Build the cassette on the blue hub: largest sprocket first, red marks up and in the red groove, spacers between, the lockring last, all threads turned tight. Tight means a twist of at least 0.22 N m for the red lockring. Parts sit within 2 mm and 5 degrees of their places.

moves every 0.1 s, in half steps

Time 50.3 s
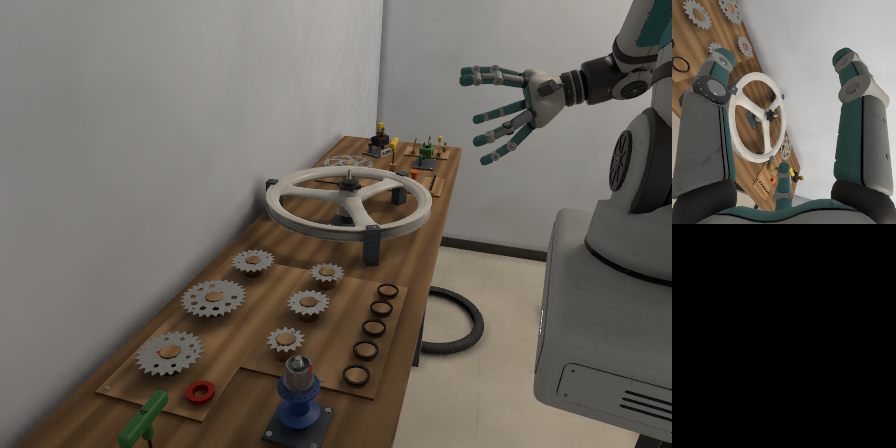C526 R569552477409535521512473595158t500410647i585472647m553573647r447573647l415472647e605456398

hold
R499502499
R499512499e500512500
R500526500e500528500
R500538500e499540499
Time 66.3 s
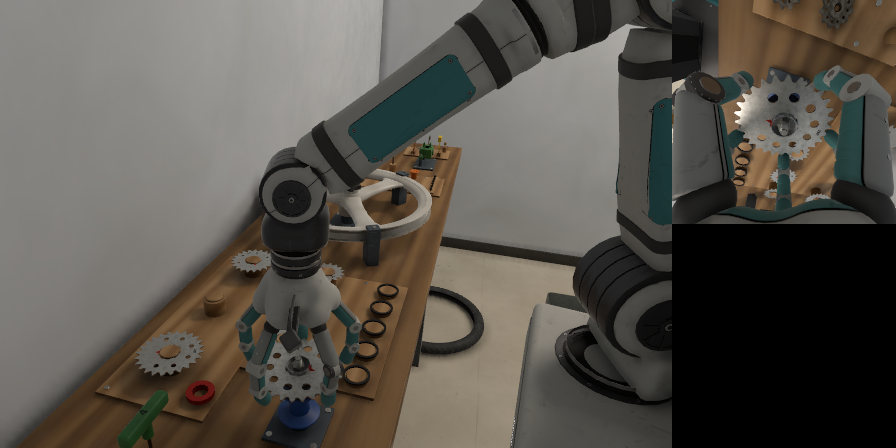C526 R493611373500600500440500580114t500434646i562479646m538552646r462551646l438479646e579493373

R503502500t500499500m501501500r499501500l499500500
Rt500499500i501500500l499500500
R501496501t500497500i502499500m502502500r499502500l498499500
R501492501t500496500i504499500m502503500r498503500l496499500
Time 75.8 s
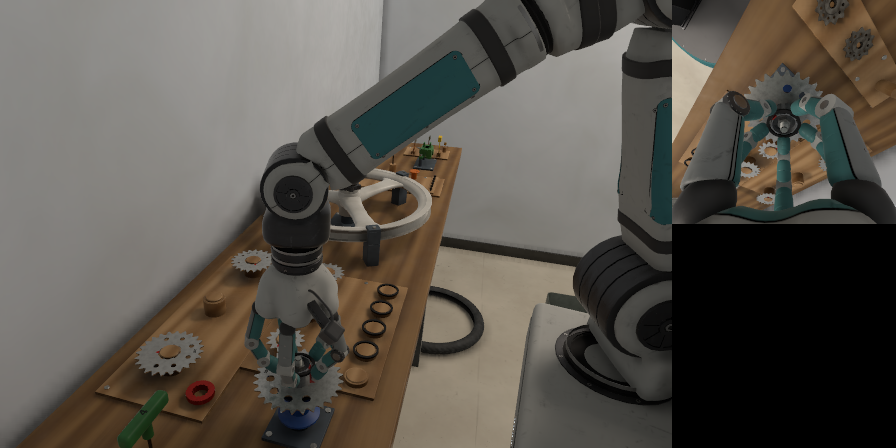C526 R493610373500600500412500547040t500472646i526492646m516522646r483522646l473491646e580493373

R501510501
R503512500
R503512500
R501510501
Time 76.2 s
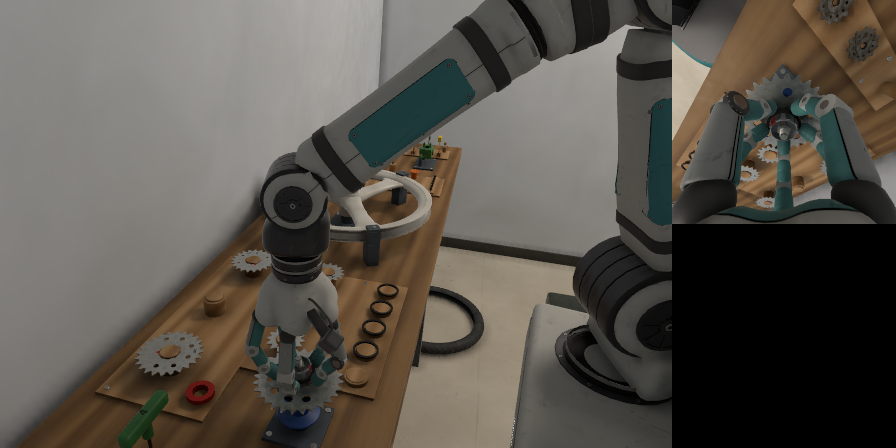C526 R493612372500600500412500547040t500472646i526492646m516522646r484522646l474492646e579493373

R501508501m498498499l504501499
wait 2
Ri497501499r502498499l503501499
Rt500501500i499501500m500499500r501499500l501500500
R503498503t500499500i501500500m501500500r500501500l499500500
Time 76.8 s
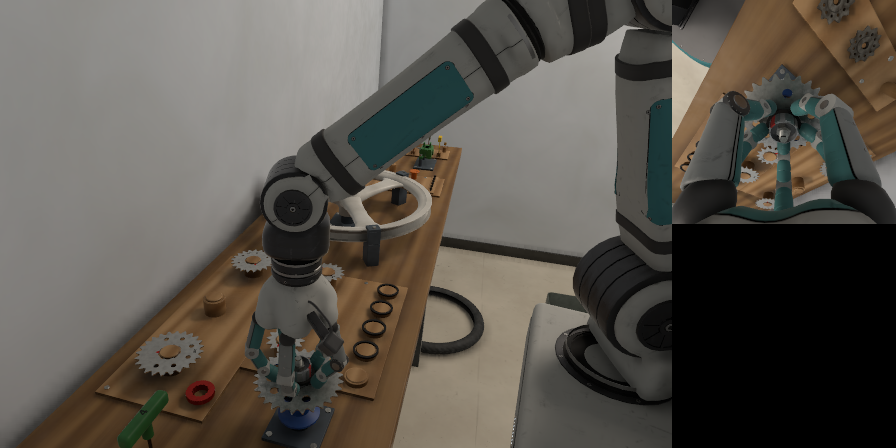C526 R493613372500600500412500547040t500472646i526492646m517523646r483523646l473491646e578494373

Rm501501500r499501500
Rt500499500l499500500
Rt500498500i501499500m500501500r499501500l499500500
Rt500497500i503499500m502503500r498503500l497499500
R503496500t500493500i509497500m504506500r496506500l492497500
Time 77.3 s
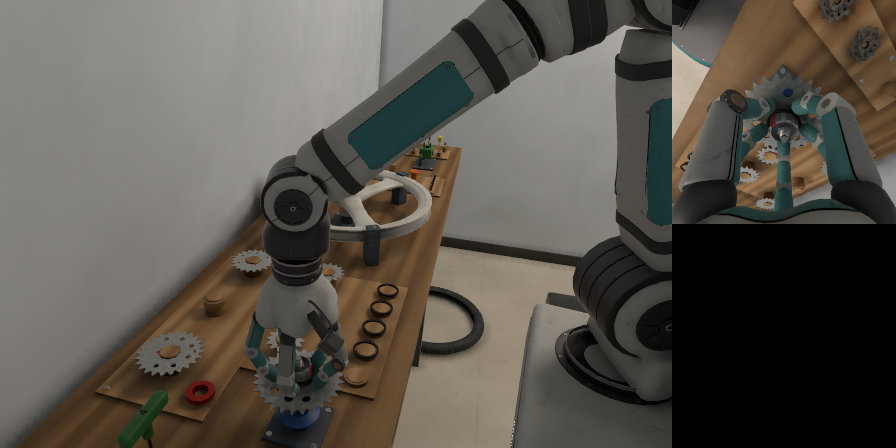C526 R493613373500600500412500547046t500469646i529491646m518525646r482525646l471491646e578494373

R501486501t500490500i513496500m506509500r494509500l490496500
R499472501t500488500i513496500m507510500r493510500l488496500
R493456504498504504500t500488500i511496500m508510500r493510500l488496500
R487446510498508510500t500488500i510497500m508510500r493510500l488496500
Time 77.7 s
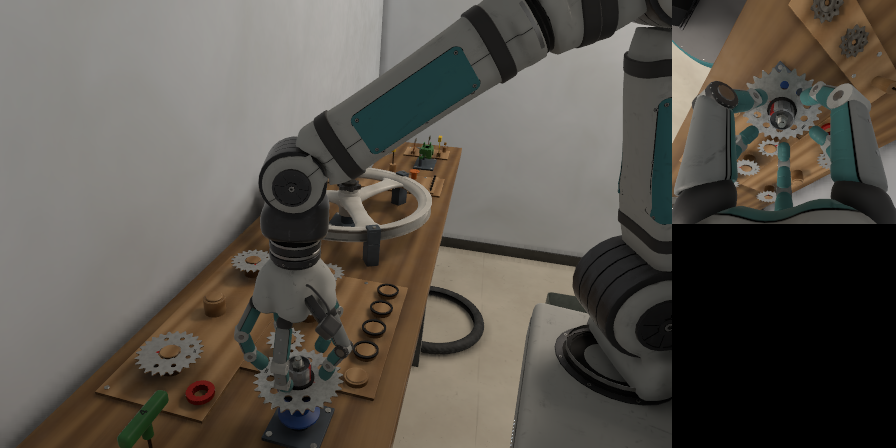C526 R492606373498600500413498548074t500454646i543486646m526536646r474536647l457486647e581493373

R473448518499518520500t500488500i511497500m507510500r493510500l489496500
R458460523498530527500t500489500i511496500m507510500r493510500l489497500
R447476528495544535500t500489500i512496500m507510500r493510500l489497500
R444490531492554538500t500491500i510497500m506508500r494508500l490497500
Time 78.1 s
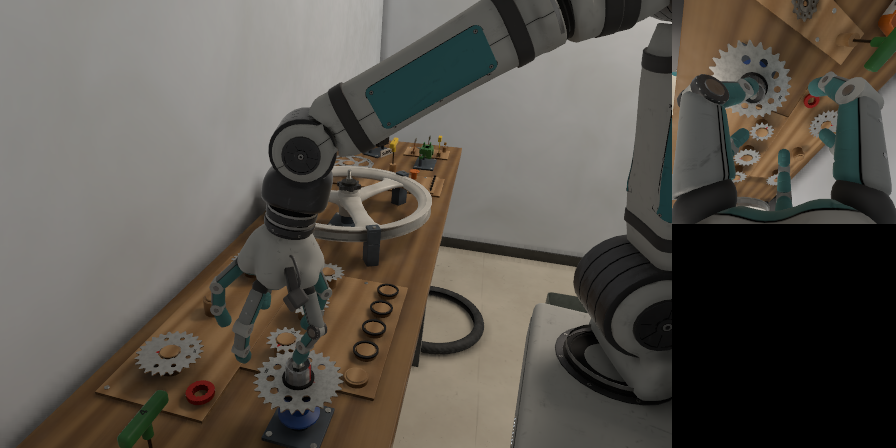C526 R482599378477597501430483569102t500440646i556482647m535548646r466548647l444482647e587492373

R443496532488558536500
R443500532484560532500i503499500
R441504531481560524500
R440506532478560515500
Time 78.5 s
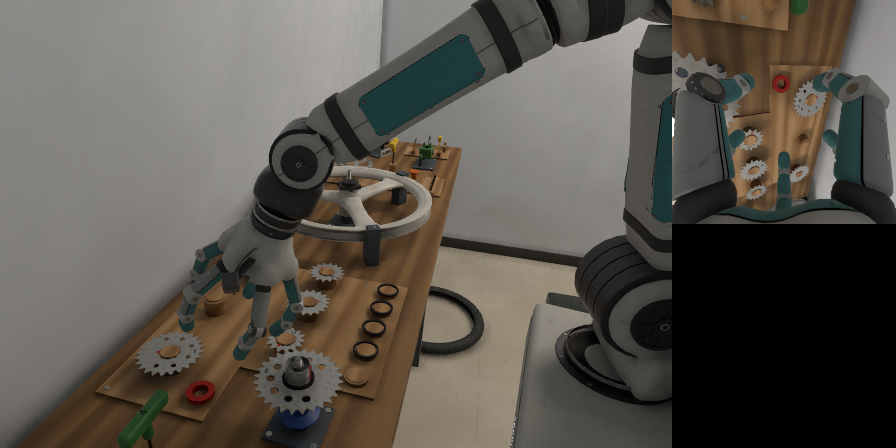C526 R469600385459591504470483594110t500436646i560481647m537551646r463551647l440480647e584492374

R440510532476560509500
R438514531476560504500
R443520530475560494500
R443524530475560485500
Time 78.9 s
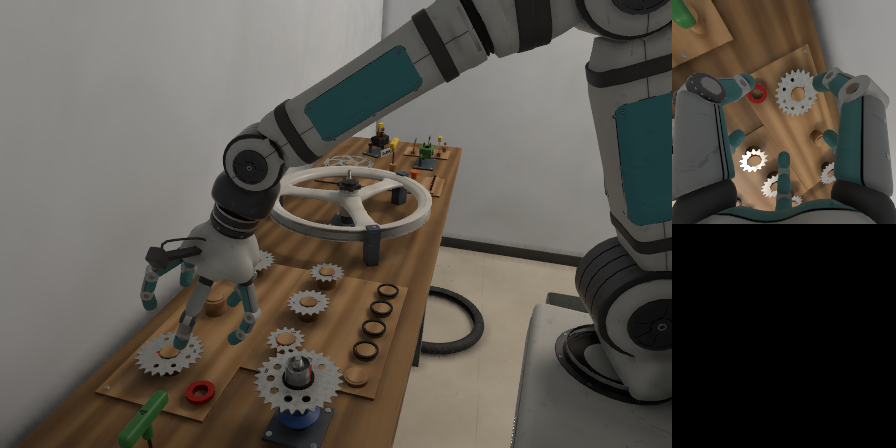C526 R456603391463593505514501599111t500436646i560481647m537551646r463551647l440480647e570496376

R444532528477562475500
R448538527480560470500
R454544524482554467500
R460546522488546467500
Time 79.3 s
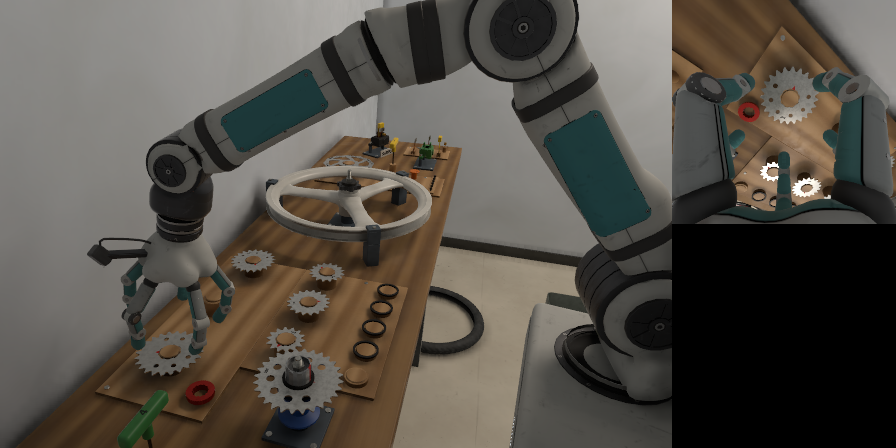C526 R445612396486599502554506584111t500436646i560481647m537551646r463551647l440480647e548506380

R468548516492534472500
R479544509495522480500
R489532505497510489500
R497522503
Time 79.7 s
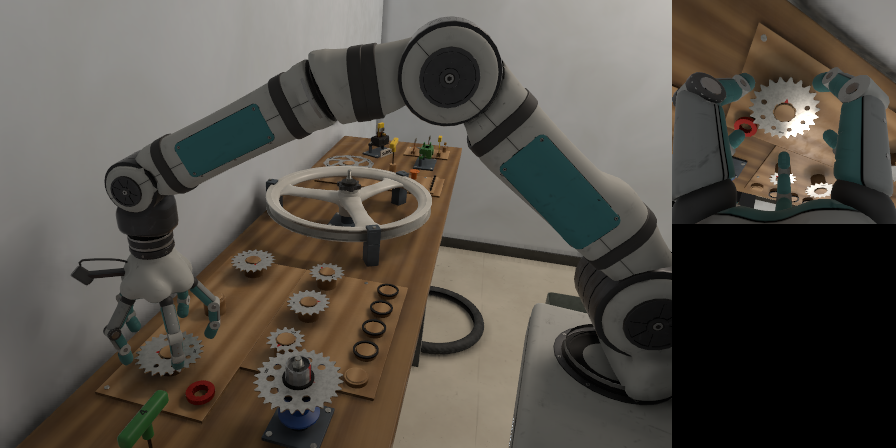C526 R441621398501600500566500575111t500436646i560481647m537551646r463551647l440480647e534518383

R501512501
R501504501
hold
hold
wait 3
